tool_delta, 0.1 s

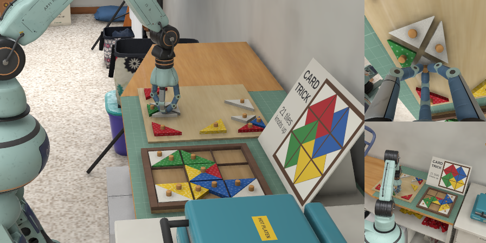R -46 808 1837, 0 100 0, 78 0 -63, 9, tips 0 -13 146, 11 7 146, -9 6 145. Base. Camera 842, 1 42 91, 100 -2 0

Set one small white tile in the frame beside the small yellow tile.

R500500490500500500491t500508495i489492493m509495495
